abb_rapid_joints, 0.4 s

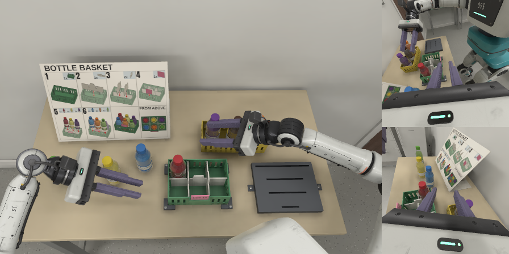R joints 92 43 -86 102 -85 38 -3, 567 -6 999, 41 73 -55, 87 -49 0, 56. L joints 84 71 -70 93 -33 89 -72, 399 222 1045, -18 -84 -51, -98 21 0, 22. Torso joints 280. Base. Camera 112 141 1812, 51 -10 -85, -15 -99 3
T_ROB_R: MoveAbsJ [91.8,43.4,-85.8,101.8,-84.6,38.2,-3.5], vmax, fine, tool0;
T_ROB_R: g_MoveTo 56.2;
T_ROB_L: MoveAbsJ [84.4,71.0,-69.6,93.4,-33.4,89.5,-71.7], vmax, fine, tool0;
T_ROB_L: g_MoveTo 22.3;
Set_torso [280.2];
Set_base [0.0,0.0,0.0];

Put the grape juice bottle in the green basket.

T_ROB_R: MoveAbsJ [93.9,43.8,-88.7,94.4,-87.6,38.0,0.9], vmax, fine, tool0;
T_ROB_L: MoveAbsJ [85.2,70.7,-69.3,93.0,-33.2,90.0,-70.9], vmax, fine, tool0;
Set_torso [273.4];
